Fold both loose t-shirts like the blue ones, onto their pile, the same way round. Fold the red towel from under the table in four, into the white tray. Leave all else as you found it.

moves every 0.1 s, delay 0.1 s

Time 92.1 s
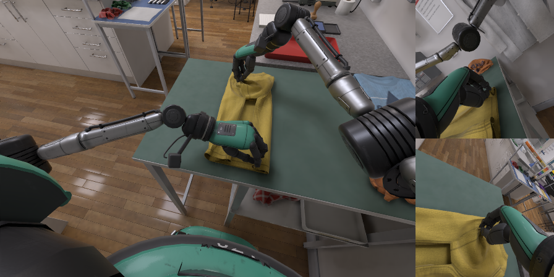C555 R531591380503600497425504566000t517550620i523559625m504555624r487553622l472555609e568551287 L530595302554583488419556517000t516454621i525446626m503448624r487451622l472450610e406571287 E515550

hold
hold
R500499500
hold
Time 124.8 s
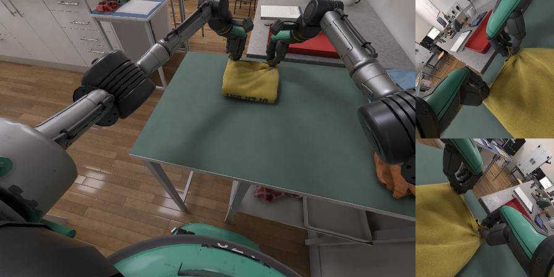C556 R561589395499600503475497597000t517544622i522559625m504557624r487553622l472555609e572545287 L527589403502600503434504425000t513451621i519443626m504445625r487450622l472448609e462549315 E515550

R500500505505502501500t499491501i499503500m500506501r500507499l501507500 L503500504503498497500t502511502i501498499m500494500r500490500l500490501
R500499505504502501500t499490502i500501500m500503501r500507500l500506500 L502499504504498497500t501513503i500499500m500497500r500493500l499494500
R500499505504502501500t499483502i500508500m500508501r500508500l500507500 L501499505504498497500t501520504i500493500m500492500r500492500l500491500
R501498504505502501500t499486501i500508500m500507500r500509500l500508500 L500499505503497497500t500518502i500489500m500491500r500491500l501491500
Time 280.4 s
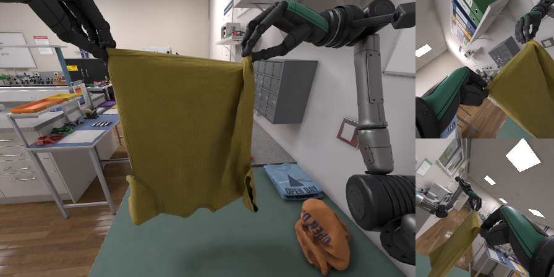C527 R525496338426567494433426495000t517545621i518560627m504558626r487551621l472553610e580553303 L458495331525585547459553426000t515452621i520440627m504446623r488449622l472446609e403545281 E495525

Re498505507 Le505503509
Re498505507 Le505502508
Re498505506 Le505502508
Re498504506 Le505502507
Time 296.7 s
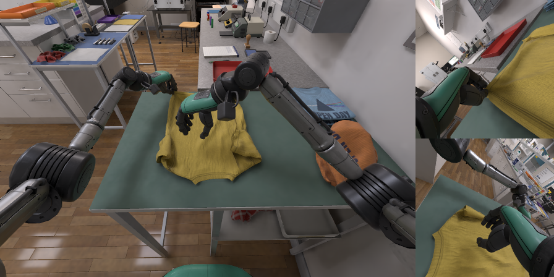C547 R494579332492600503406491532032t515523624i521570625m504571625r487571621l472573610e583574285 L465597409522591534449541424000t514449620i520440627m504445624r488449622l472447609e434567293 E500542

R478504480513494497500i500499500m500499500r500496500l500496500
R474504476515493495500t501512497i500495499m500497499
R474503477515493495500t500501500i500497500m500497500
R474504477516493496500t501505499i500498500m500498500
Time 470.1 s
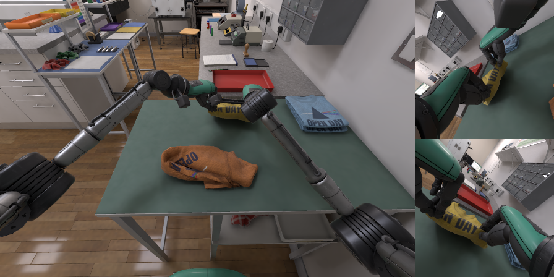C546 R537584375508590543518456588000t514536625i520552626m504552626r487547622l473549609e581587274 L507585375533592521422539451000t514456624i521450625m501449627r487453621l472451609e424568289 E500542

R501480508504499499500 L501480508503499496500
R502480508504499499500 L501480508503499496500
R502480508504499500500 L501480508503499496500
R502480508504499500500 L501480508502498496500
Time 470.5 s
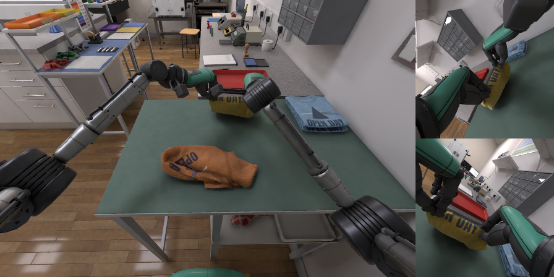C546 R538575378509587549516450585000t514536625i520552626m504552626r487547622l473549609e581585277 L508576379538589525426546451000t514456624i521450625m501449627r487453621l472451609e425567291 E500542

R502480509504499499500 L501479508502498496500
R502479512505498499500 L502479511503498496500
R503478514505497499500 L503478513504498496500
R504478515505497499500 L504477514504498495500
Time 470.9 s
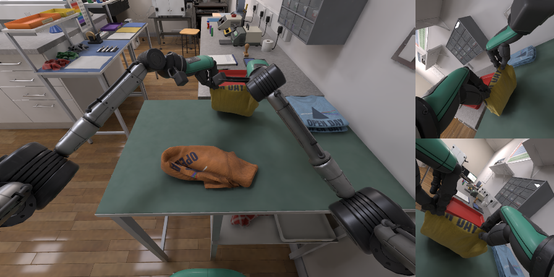C546 R539568383509584554514446583000t514537625i520552626m504552626r487547622l473549609e580583280 L509568383542586529429551451000t514456624i521450625m501449627r487453621l472451609e427565292 E500542

R505478516506498500500e503489509 L504477515504498495500
R505478516506498500500 L504478514504498495500
R505477515505498499500 L504477514504497495500
R505477513505497499500 L505478512503497495500
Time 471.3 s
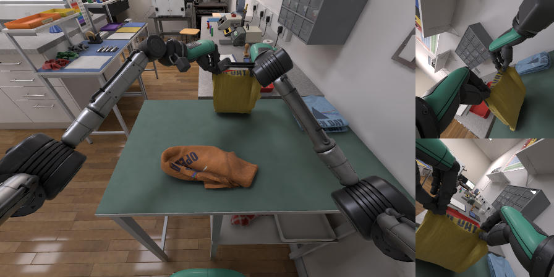C546 R541557391507579561510438578000t514537625i520552626m504552626r487547622l473549609e581577284 L511557390548580536436560452000t514456624i521450625m501449627r487453621l472451609e432561296 E500542

R505477512505497500500 L505478510503497496500
R506478511505497500500 L505477508504497496500
R506477511505497499500 L505477508504497496500
R507478511505497500500 L506477508504497496500
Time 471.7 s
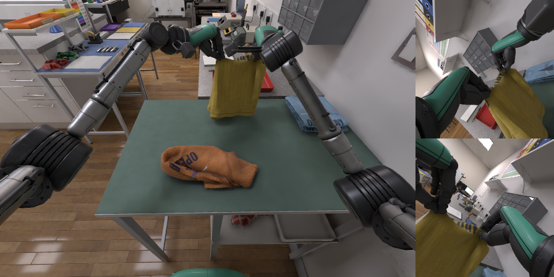C546 R543548396505575566507434574000t514537625i520552626m504552626r487547622l473549609e582574287 L513548394551576541441565453000t514456624i521450625m501449627r487453621l472451609e434559297 E500542

R506478510505497500500 L506480508503497496500
R504487505 L503487505502498497500
R501495501 L501495501501499499500
hold
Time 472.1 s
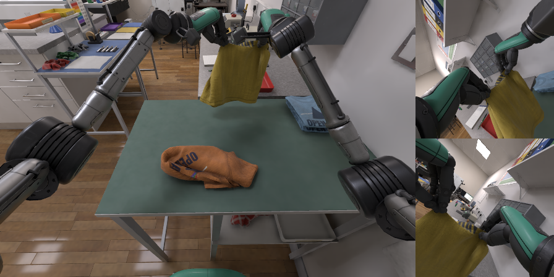C546 R545540400503571571504429571000t514537625i520552626m504552626r487547622l473549609e582570289 L515540398553571546447571454000t514456624i521450625m501449627r487453621l472451609e437556299 E500542

hold
hold
hold
hold
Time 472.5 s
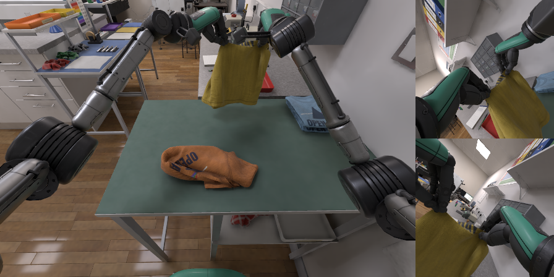C546 R545540400503571571504429571000t514537625i520552626m504552626r487547622l473549609e583570289 L515540398553571547447571454000t514456624i521450625m501449627r487453621l472451609e438556299 E500542

hold
R500500499
hold
R500500500
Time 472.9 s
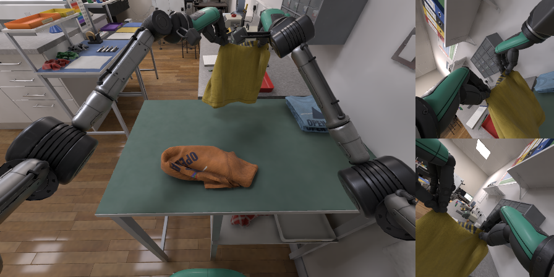C546 R545540400503571571504429571000t514537625i520552626m504552626r487547622l473549609e583570289 L515540398553571547447571454000t514456624i521450625m501449627r487453621l472451609e437556299 E500542

hold
hold
hold
hold
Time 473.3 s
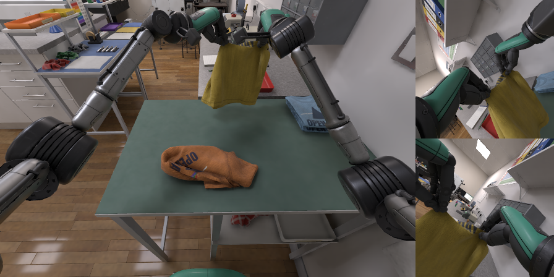C546 R545540400503571571504429571000t514537625i520552626m504552626r487547622l473549609e582570289 L515540398553571547447571454000t514456624i521450625m501449627r487453621l472451609e437556299 E500542

hold
hold
hold
hold
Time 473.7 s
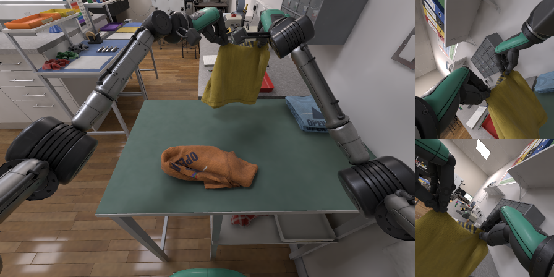C546 R545540400503571571504429571000t514537625i520552626m504552626r487547622l473549609e582570289 L515540398553571547447571454000t514456624i521450625m501449627r487453621l472451609e437556299 E500542

hold
hold
hold
hold
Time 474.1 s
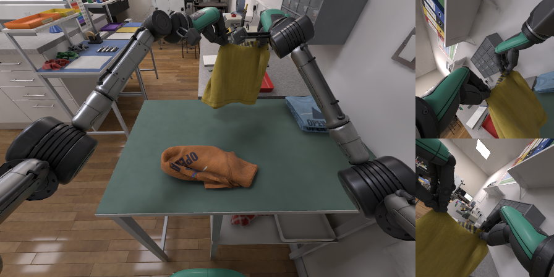C546 R545540400503571571504429571000t514537625i520552626m504552626r487547622l473549609e583570289 L515540398553571547447571454000t514456624i521450625m501449627r487453621l472451609e437556299 E500542

hold
hold
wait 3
R496500500 L496499499e494498500 B500499498
R489500500500499500500 L489499499500499500500 B501496494
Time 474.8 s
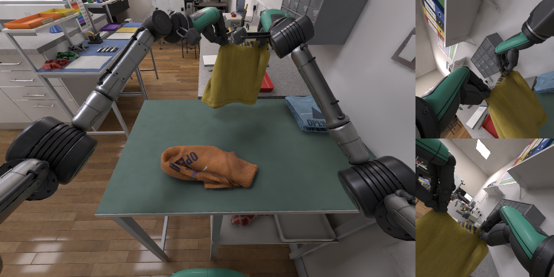C546 R545540400503571571504429571000t514537625i520552626m504552626r487547622l473549609e582570289 L515540398553571547447571454000t514456624i521450625m501449627r487453621l472451609e437556299 E500542

R482499500500498500500 L483500499500498500500 B501494491
R480499501500497500500 L480500499500497500500 B501492489
R480499501 L480500499 B501492488
R482499500501498500500e494497504 L482499498500498500500 B502493490
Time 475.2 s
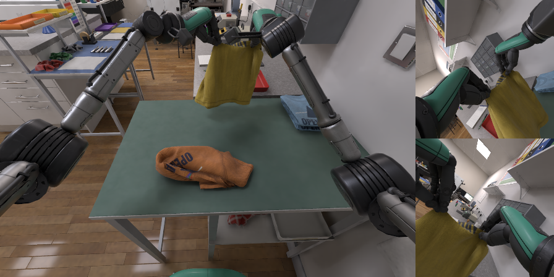C546 R538540400501571571502429571000t514537625i520552626m504552626r487547622l473549609e579570290 L508540397552571548448571452000t514456624i521450625m501449627r487453621l472451609e432557297 E500542

R487500500 L487499498 B501495493
L493500500
hold
hold
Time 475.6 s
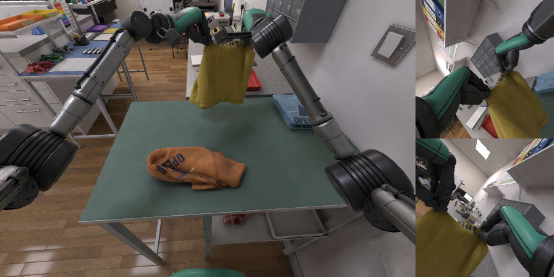C546 R533540401500570571500429570000t514537625i520552626m504552626r487547622l473549609e577569291 L503540397551571549449571451000t514456624i521450625m501449627r487453621l472451609e428558296 E500542

hold
hold
hold
hold
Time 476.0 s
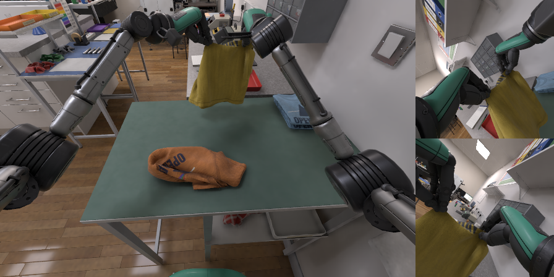C546 R533540401500570571500429570000t514537625i520552626m504552626r487547622l473549609e577569291 L503540397551571549449571451000t514456624i521450625m501449627r487453621l472451609e429558296 E500542

hold
hold
hold
hold
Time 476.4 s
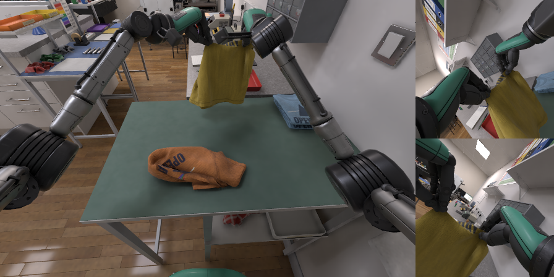C546 R533540401500570571500429570000t514537625i520552626m504552626r487547622l473549609e577569291 L503540397551571549449571451000t514456624i521450625m501449627r487453621l472451609e429558296 E500542

hold
hold
hold
hold
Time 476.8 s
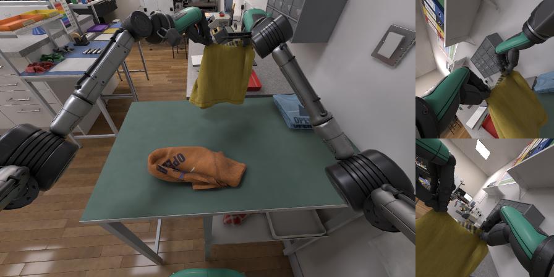C546 R533540401500570571500429570000t514537625i520552626m504552626r487547622l473549609e577569291 L503540397551571549449571451000t514456624i521450625m501449627r487453621l472451609e429557296 E500542

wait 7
R500498499 L500498499
Re500504504 Le499504503
Re499508507 Le499508505
Re499511509 Le499511507
R500497501e499510510 Le499510508
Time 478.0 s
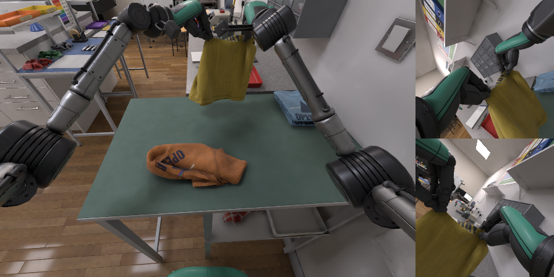C547 R533535399500570571500429570000t514537625i520552626m504552626r487547622l473549609e577567292 L503534395551571549449571451000t514456624i521450625m501449627r487453621l472451609e428555296 E500542

Re499511510 Le499511508
Re498510510 Le499510507
R500498499e499509508 L500498499e499508506
Re499507506 L500500500e500507505
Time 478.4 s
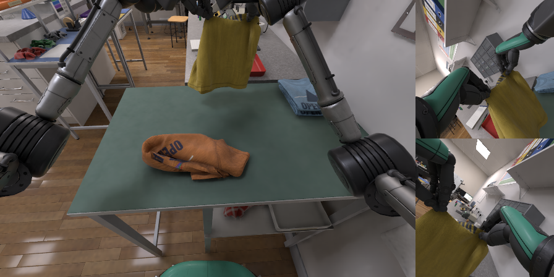C549 R533526396500570571500429570000t514537625i520552626m504552626r487547622l473549609e576563293 L503526392551571549449571451000t514456624i521450625m501449627r487453621l472451609e428551296 E500542

R500500500 L500500500e500505503
hold
R500500499
hold
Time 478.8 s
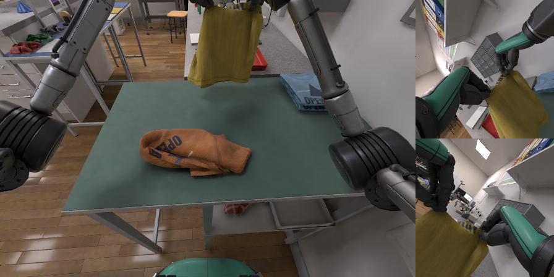C549 R533524395500570571500429570000t514537625i520552626m504552626r487547622l473549609e576562293 L503524391551571549449571451000t514456624i521450625m501449627r487453621l472451609e428550296 E500542

hold
hold
hold
hold
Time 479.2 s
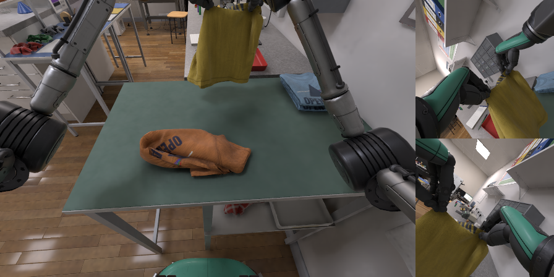C549 R533524395500570571500429570000t514537625i520552626m504552626r487547622l473549609e576562293 L503524391551571549449571451000t514456624i521450625m501449627r487453621l472451609e428550296 E500542

hold
hold
hold
hold
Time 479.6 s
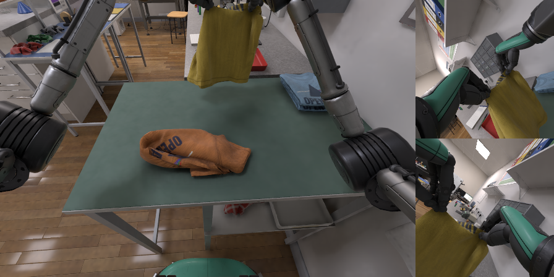C549 R533524395500570571500429570000t514537625i520552626m504552626r487547622l473549609e576562293 L503524392551571549449571451000t514456624i521450625m501449627r487453621l472451609e428550296 E500542

hold
hold
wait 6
R497499500 L498499500
R492499501500499500500 L493499500500499500500 B499497497
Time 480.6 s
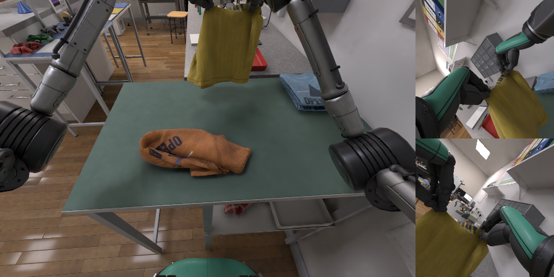C549 R533524395500570571500429570000t514537625i520552626m504552626r487547622l473549609e576562293 L503524392551571549449571451000t514456624i521450625m501449627r487453621l472451609e428551296 E500542

R486500503 L486500501 B498494494
R483500503500498500500 L482500502500498500500 B498492491
R479499504 L478499502500498500500 B497490489
R472499505500497500500 L473500502500498500500 B496488487
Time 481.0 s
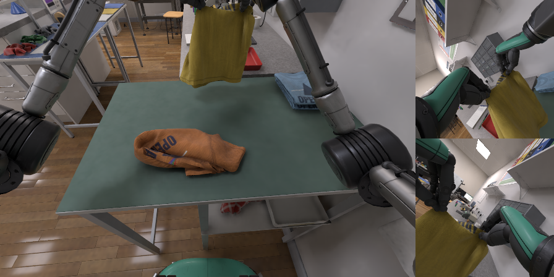C549 R526524396499570571499429570000t514537625i520552626m504552626r487547622l473549609e572561295 L496524392550570550450571450000t514456624i521450625m501449627r487453621l472451609e424551295 E500542

R468500505500497500500 L469500502500497500500 B496487485
R468499504501497500500 L469498501500497500500 B496487484
R469499505501497500500 L469499502500497501500 B495487485
R470500505500497500500 L470500502500497501500 B495487486
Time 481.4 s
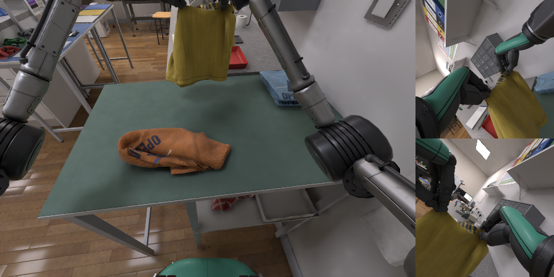C549 R511524399496570571495429570000t514537625i520552626m504552626r487547622l473549609e562557297 L481524394547571553452571448000t514456624i521450625m501449627r487453621l472451609e418552292 E500542

R472499503500497500500 L472500500500497500500 B496488487
R476499502e489492502 L477500500 B497490489
R482499502500498500500 L482500501500498500500 B498492491
R487500501 L487500501 B499494494
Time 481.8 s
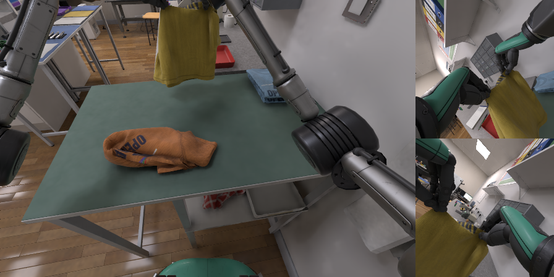C549 R501524400493570571493429570000t514537625i520552626m504552626r487547622l473549609e556555298 L471524394546571554454571447000t514456624i521450625m501449627r487453621l472451609e413552290 E500542

R493500500 L493500500 B499497497
R495499499 L494500498 B500499498
R490499497501499500500 L490499496500499500500 B502499496
R484499496501498500500 L485499494500498500500 B503496492
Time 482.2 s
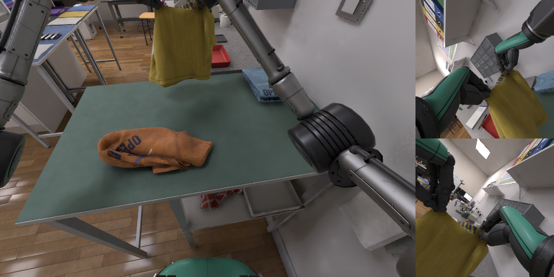C549 R497524400492570571492429570000t514537625i520552626m504552626r487547622l473549609e555553298 L468524393545571555455571446000t514456624i521450625m501449627r487453621l472451609e412553289 E500542

R480501496500497500500 L481500493500497500500 B504494488
R477500494500497501500 L477500491500497500500 B505492484
R472499491500497501500 L473500488500497500500 B506491482
R468499490500496500500 L469500486499497500500e478500482 B507490480
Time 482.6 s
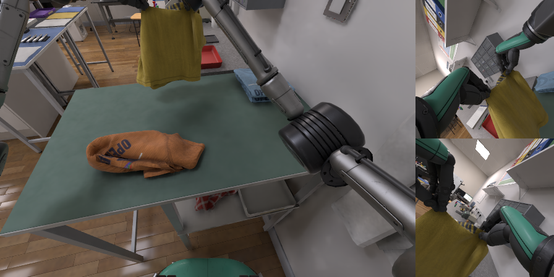C549 R487524398489570571490429569000t514537625i520552626m504552626r487547622l473549609e549553298 L458524390543570557457571444000t514456624i521450625m501449627r487453621l472451609e406554284 E500542

R465499489500496500500 L467499485499496500500 B507490479
R465500489500496500500 L467500485500496500500 B507490479
R467500488500496500500 L468500485500496500500 B507490480
R470499488500496500500 L470499485500497500500 B507491481
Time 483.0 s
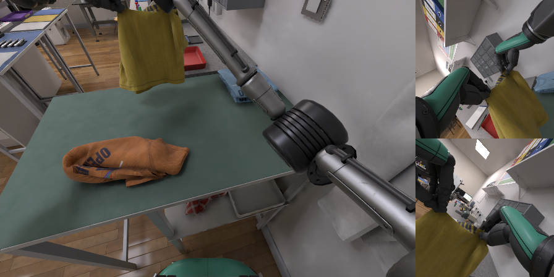C549 R472524393485570570486429569000t514537625i520552626m504552626r487547622l473549609e541551297 L444524383539571559461571441000t514456624i521450625m501449627r487453621l472451609e397555275 E500542

R474499490500496500500 L474499487500497500500 B506492483
R478499491500497500500 L478500489500497500500 B505493486
R482499492500498500500 L484500491 B503495489
R489499495 L490499493500499500500 B502497492
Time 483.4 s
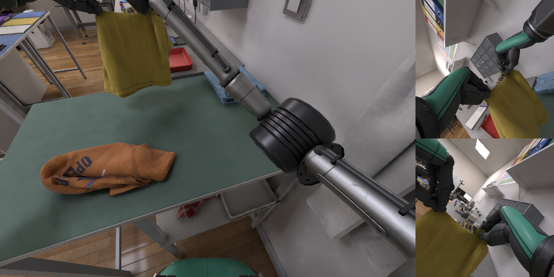C549 R461524389482570569482429568000t514537625i520552626m504552626r487547622l473549609e535549295 L432524378537570561463571440000t514456624i521450625m501449627r487453621l472451609e391555267 E500542

R494499497 L494499496
hold
hold
hold
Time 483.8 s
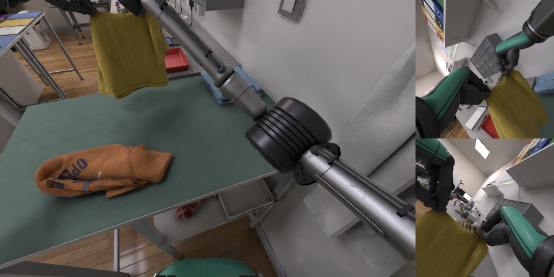C549 R459524388482570569482429568000t514537625i520552626m504552626r487547622l473549609e534549295 L431524377536570561464571440000t514456624i521450625m501449627r487453621l472451609e390555266 E500542

hold
hold
hold
hold
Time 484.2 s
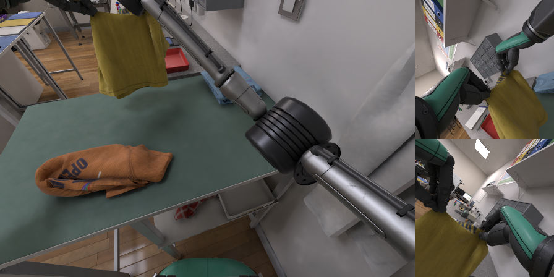C549 R459524388482570569482429568000t514537625i520552626m504552626r487547622l473549609e534549295 L431524377536570561464571440000t514456624i521450625m501449627r487453621l472451609e390555266 E500542

hold
hold
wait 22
Le498497498
Le492488494
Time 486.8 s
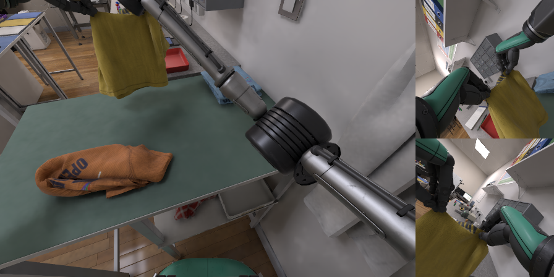C549 R459524388482570569482429568000t514537625i520552626m504552626r487547622l473549609e534549295 L431524377536570561464571440000t514456624i521450625m501449627r487453621l472451609e390555266 E500542

Le487480490
L500499499e487478489
Le489478491
Le491479492
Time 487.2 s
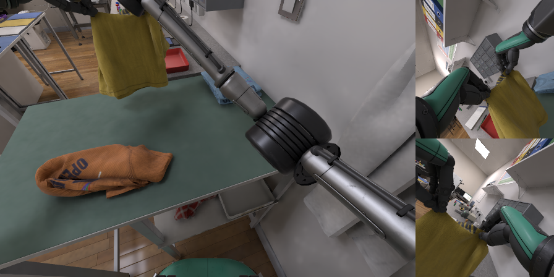C549 R459524388482570569482429568000t514537625i520552626m504552626r487547622l473549609e535549295 L431524377536570561464571440000t514456624i521450625m501449627r487453621l472451609e386548263 E500542

Le493481493
Le494482493
Le495483494
Le496485494
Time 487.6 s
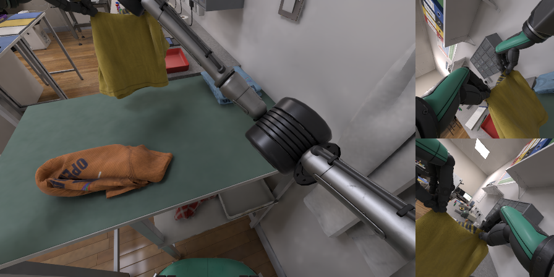C549 R459524388482570569482429568000t514537625i520552626m504552626r487547622l473549609e534548295 L431524377536570561464571440000t514456624i521450625m501449627r487453621l472451609e383539260 E500542

Le497486495
hold
hold
hold
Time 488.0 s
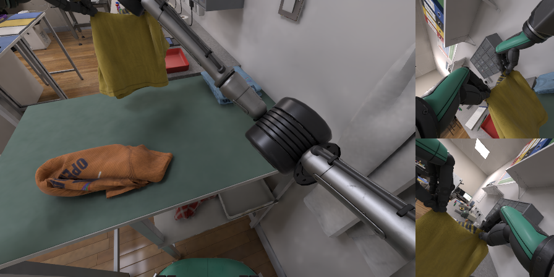C549 R459524388482570569482429568000t514537625i520552626m504552626r487547622l473549609e534549295 L431524377536570561464571440000t514456624i521450625m501449627r487453621l472451609e381534258 E500542

L500500500
Re496503498
R500499499e489508494
Re484510491
